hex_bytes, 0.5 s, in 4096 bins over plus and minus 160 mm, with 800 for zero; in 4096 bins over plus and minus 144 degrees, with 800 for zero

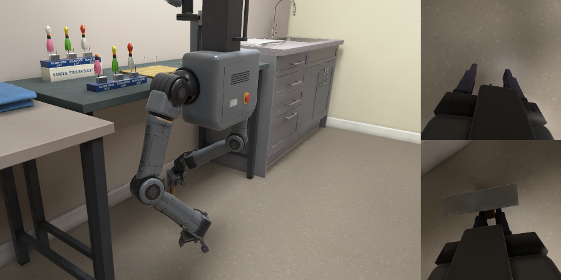R -190 947 1765, -28 88 39, 81 0 59, 22. L -70 974 1272, -25 82 52, 90 0 43, 60. Base. Camera 1099, 1 35 94, 100 -3 0

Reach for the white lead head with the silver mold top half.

7B98897D28007F77FFFFF8008008008008008005B9800800800
